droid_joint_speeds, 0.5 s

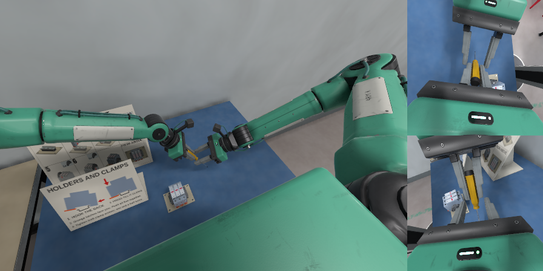R joints 93 58 -137 119 -145 -10 -152, 465 -151 152, 22 84 -50, 97 -26 -1, 44. L joints 93 10 -116 100 103 -36 -25, 472 -129 170, -13 -48 -87, -97 25 1, 18. Torso joints 740. Base. Camera 126 -33 726, 58 -25 -77, -40 -92 0

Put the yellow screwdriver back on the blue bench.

[-0.01, 0.01, 0.01, 0.00, 0.00, 0.01, -0.01, 1.00, 0.00, 0.00, 0.00, 0.00, 0.00, -0.01, 0.00, 1.00, 0.000, 0.000, 0.000, 0.000]
